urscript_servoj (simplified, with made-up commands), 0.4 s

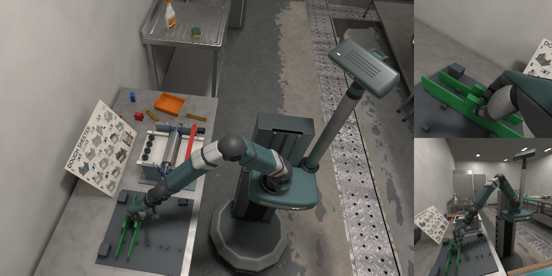R joints 70 37 101 0 25, 300 -593 97, 29 -4 -96, -1 -100 4, 0, tips 15 37 124, 16 58 126, 7 45 63. Torso joints 645. Base. Camera 686 -249 1305, -59 -7 -80, -14 99 2
servoj([1.2292, 0.6486, 1.7596, -0.0004, 0.4436])
rq_move(255)
set_thumb([0.015, 0.037, 0.124])
set_index([0.016, 0.058, 0.126])
set_middle([0.007, 0.045, 0.063])
set_torso([0.645])
set_base([0.000, 0.000, 0.0000])

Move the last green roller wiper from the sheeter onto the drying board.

servoj([1.2279, 0.6543, 1.7642, -0.0109, 0.4444])
rq_move(253)
set_thumb([0.016, 0.049, 0.120])
set_index([0.017, 0.046, 0.121])
set_base([0.000, 0.000, -0.0001])
